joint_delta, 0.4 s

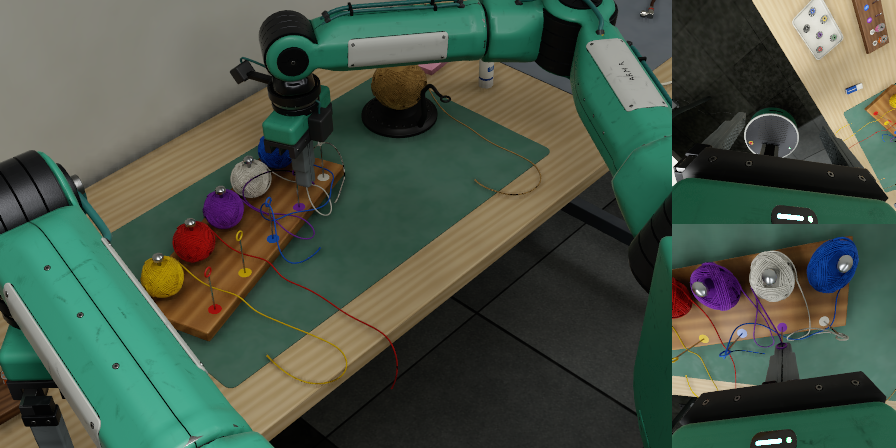R joints 115 83 -111 94 94 -95 36, 500 -598 884, -3 2 -100, -43 -90 0, 0. L joints 122 5 -103 60 -58 98 -127, 649 -17 1111, 0 0 -100, 0 -100 0, 110. Torso joints 490. Camera 395 514 1763, 5 -75 -66, -100 -1 -5

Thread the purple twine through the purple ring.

hold
